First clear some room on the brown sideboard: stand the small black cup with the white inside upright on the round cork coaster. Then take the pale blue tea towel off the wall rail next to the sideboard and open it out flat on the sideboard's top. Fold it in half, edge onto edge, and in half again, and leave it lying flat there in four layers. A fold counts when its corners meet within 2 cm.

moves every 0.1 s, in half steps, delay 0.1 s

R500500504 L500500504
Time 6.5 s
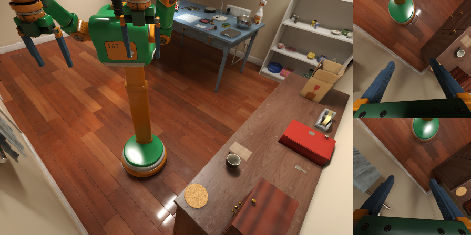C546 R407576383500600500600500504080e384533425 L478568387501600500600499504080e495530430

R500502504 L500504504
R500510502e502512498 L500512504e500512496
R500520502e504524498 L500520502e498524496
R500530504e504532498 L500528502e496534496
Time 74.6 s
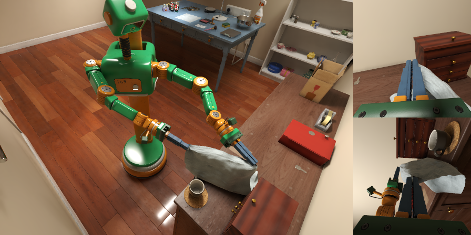C546 R521648354586516452487599508002e426628409 L583642333558517420419500441002e537626432

R509504534500492500500 L514508538501492501500
R511504532500492500500 L515510536501492501500
R509504531500492500500 L515512536501494501500
R508504530501492501500e504512501 L514510535503494503500
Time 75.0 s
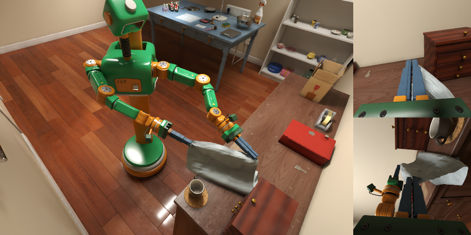C546 R525650360589516457485599507002e427628409 L587644341563518424423500436002e540626437

R506502528500494503500e499512501 L511508529503494503500
R503498523500496500500 L508504521
R500498514499496499500 L503502514500496500500
R499500507 L500500508
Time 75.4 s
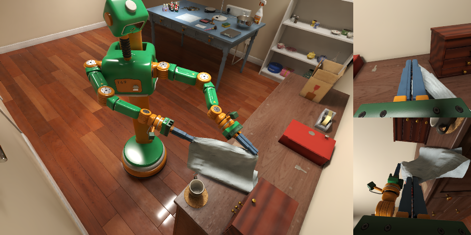C546 R527651365590518461484598508002e426630409 L590646347565520427425500434002e541627442

L499500504
hold
hold
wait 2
R493498504 L497498500
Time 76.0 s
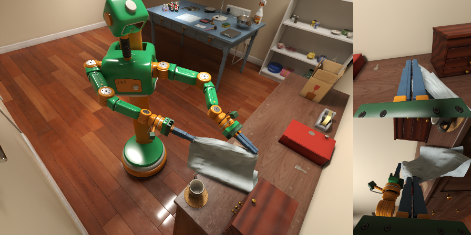C546 R527651366591517462484598507002e426631409 L590646348566520428426500433002e541627442

hold
L499496501
R496498504
hold
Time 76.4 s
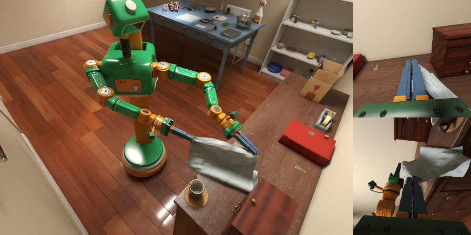C546 R527651366591517462484598507002e426630409 L590646348566520427426500433002e541627442

hold
hold
R494502503 L499504501
R494514503e504514501 L499514501e498512496
R497530503e504530501 L497530503e498528496
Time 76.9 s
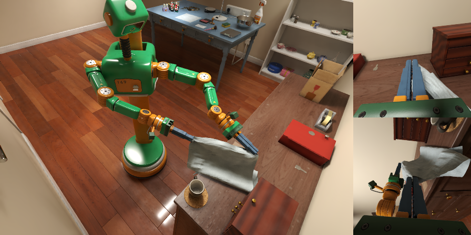C546 R527651366591517462484598507002e426631409 L590647348566520427426500433002e541627442

R497544503e506546503 L499542501e498544496
R497552503e503554503 L499550501e498550496
R494550503e503552503 L497550503e498548496
R494542503e503544503 L499542504e498542496
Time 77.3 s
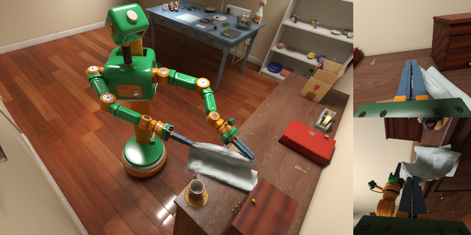C546 R527662366591517462484599507002e426640409 L590658348566520427426500433002e541635442

R496534504e503538503 L499534504e498536496
R496530504e504534501 L499532501e498536496
R497528503e503530500 L499528501e498534496
R496520502e501522499 L499518501e500530497
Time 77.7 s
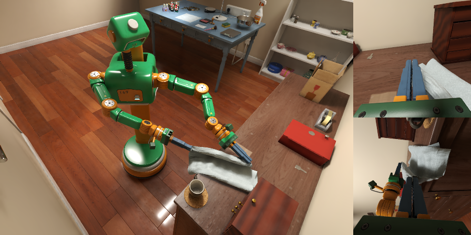C546 R527670366591517462484599507002e426649409 L590666348566520427426500433002e541644442

Re500510500
R496498504
hold
hold
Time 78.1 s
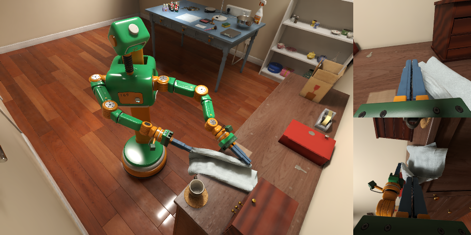C546 R527672366591517462484599507002e426651409 L590667348566520427426500433002e541647442

hold
hold
R497500506 L499500507
R497500509501498501500 L499502510503500500500
R499502513 L500506514504498504500
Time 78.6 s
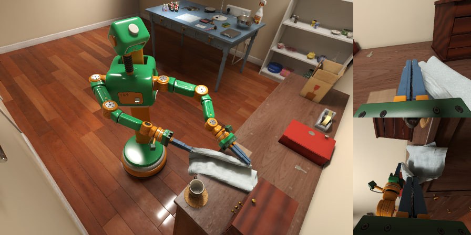C546 R527672366591517462484598507002e426651409 L590668349566520428426500433002e542647442

R499504516500498500500 L502510518506496506500
R501504520500496500500 L505512524507496507500
R502504521501496501500 L505514527509496508500
R502506521500496503500 L505516527509496508500
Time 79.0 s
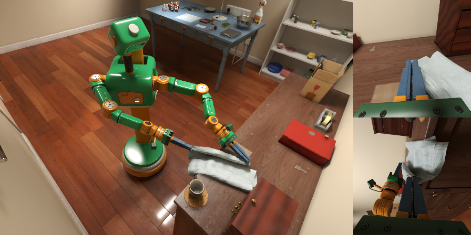C546 R528673370592518464483598507002e426651409 L591670353566527430427500431002e542647445

R502506521499494501500 L503514525509496508500
R502504521500494500500 L503514525509494508500
R501506523501496501500 L505514527509494508500
R501506523501496501500 L503514525509496508500
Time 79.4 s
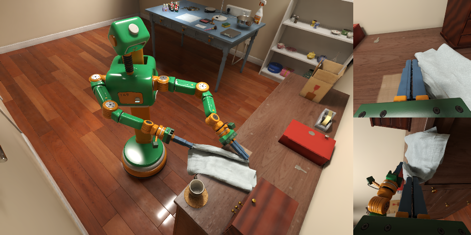C546 R529675374593519468482598507002e426651409 L593674358566536435430500429002e543646447

R502504521500496500500 L503514525509496508500
R502504518500496500500 L502514524509496508500
R502504518500496500500 L502512521507496507500
R500502514 L502508516504498504500
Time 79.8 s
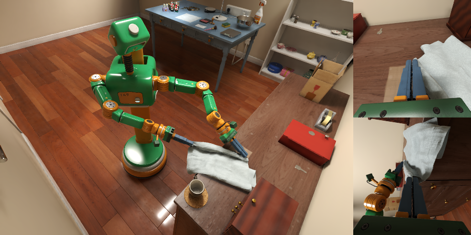C546 R530676378593520470481598506002e426651409 L594678363565545439432500427002e543646450

R499500510500498500500 L502504510503498503500
hold
L497498503
hold
hold
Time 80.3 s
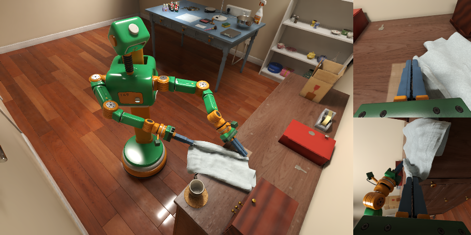C546 R531676379594520472481598506002e426652409 L594679365565547441433500426002e544646451

L500500503500500500510
L503500506500500500521
L503498508
L503498508
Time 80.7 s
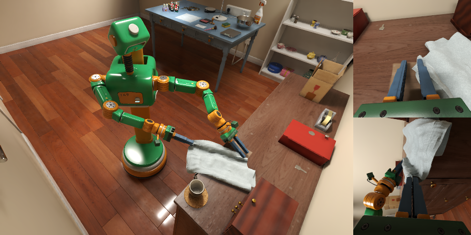C546 R531676379594520472481598506002e426652409 L595679365565547441433500426023e544646451

L502498507
L499496507
L492490509
R496502502 L485482513499500499503
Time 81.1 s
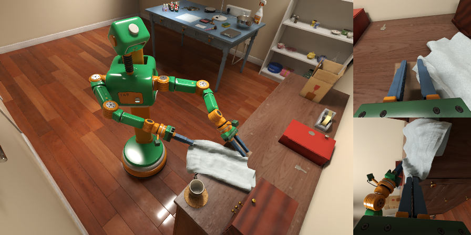C546 R531676379594520472481598506002e426652409 L595678367565547441433500426023e544646452

R496506502500500503500 L476472519499500499503
R494510500 L469466518500502500506
R494514500500502503500 L461466507501504501500
R493518499502502504500 L452466493501506501510
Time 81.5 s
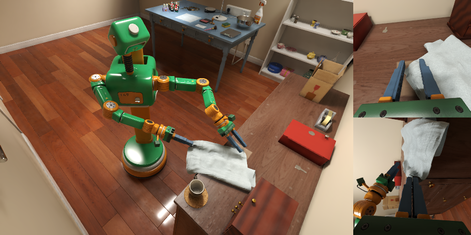C546 R530678379594521471480598506002e426652409 L590672370565547440432500427032e544645457

R493520499502500504500 L443466476500508500500
R493518499502500504500 L438470466500510500508
R493518499502502504500 L438484458500512500500
R492516500 L439498453500510500506
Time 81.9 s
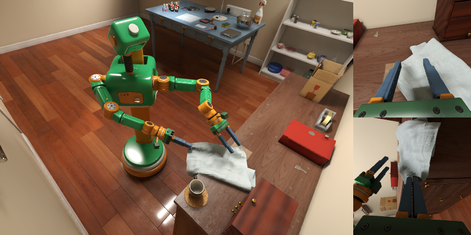C546 R529683378593524471477597508002e426654409 L578666364561548436427500431050e544644454

R493512502500500503500 L442510451500510500500
R496508502 L446518449501510501504
L455526457500510503500
R497500503 L465530470499508501500
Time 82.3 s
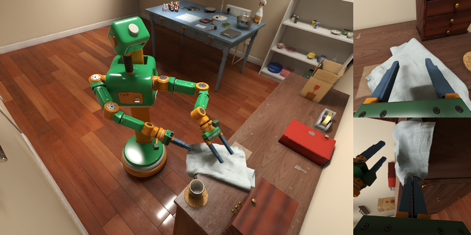C546 R529685377592525471476597508002e426655410 L566669352556548433423501436060e542644444

L478534485
L490534496
L496528502
L497518503
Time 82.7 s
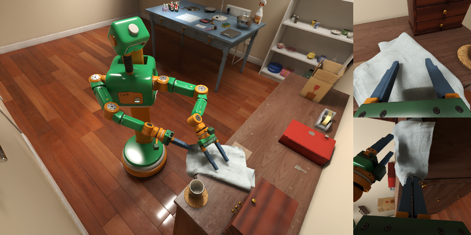C546 R529685377592526471476597508002e426655410 L562676349554548431421500438060e541646441

L497508503
hold
hold
hold
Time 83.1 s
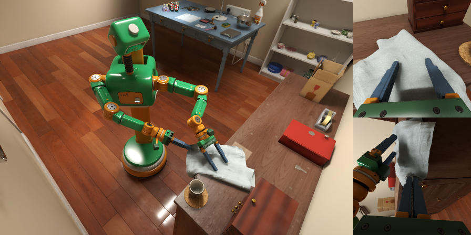C546 R529685377592525471476597508002e426655410 L562678349554548431421500438060e541646441

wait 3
L499500501
L499506501
L497510503
L497510503
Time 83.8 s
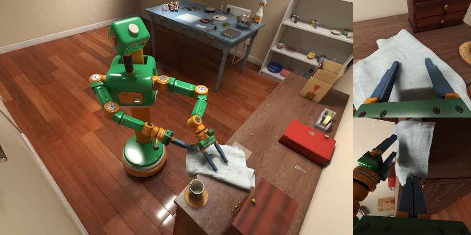C546 R529685377592525471476597508002e426655410 L562679349554548431421500438060e541646441

L499508501
L499510501
L497510503
L499498501
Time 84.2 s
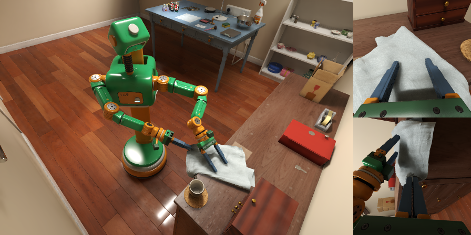C546 R529685377592525471476597508002e426655410 L562681349554548431421500439060e541647441

hold
hold
hold
hold
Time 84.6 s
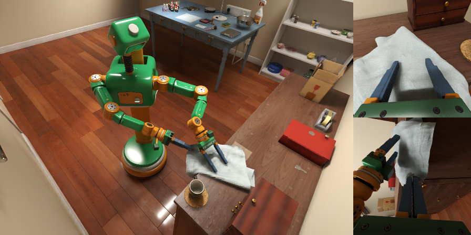C546 R529685377592525471476597508002e427655410 L562681349554548431421500439060e541647440

hold
hold
R497498503500500500510
R497498503500500500507 L497500503
